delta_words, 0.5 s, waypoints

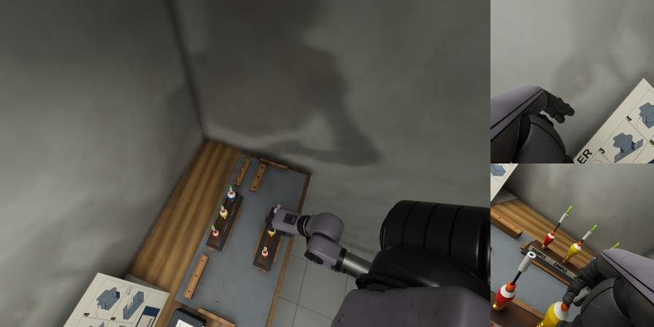R 116 823 193, -8 100 4, -90 -9 44, 24, tips 16 27 124, 22 62 124, 5 71 127, -11 40 66, -27 38 60. L -433 591 -174, 0 100 0, 81 0 -58, 96, tips 15 12 123, 26 -105 124, 5 -106 125, -16 -106 122, -40 -102 103. Base. Head -54 60. Camera 987, 0 87 50, 100 0 0

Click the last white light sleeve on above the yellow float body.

R right 9 near 4 tipaway 0 open 2t500499500i501510502m500493497r500500499l500500499 L right 0t500500500i500500500m500500500 B500500500
